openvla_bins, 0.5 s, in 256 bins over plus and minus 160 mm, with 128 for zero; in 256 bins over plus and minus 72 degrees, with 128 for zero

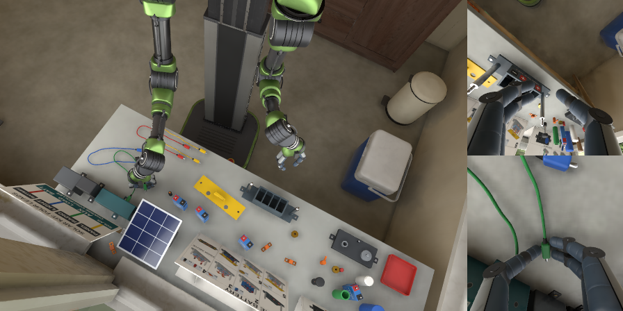R -388 131 1418, -6 42 91, 95 -24 18, 13, tips 0 -14 142, 12 15 145, -12 16 145. L 227 37 1329, 0 58 82, 98 -14 10, 34, tips 0 26 146, 12 -25 147, -12 -25 147. Base. Camera 2175, 8 -35 -93

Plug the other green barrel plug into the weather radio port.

128 128 128 128 128 128 22 128 128 131 128 127 130 128 127 130 128 128 128 128 128 128 69 128 128 128 128 128 128 128 128 128 128 128 128
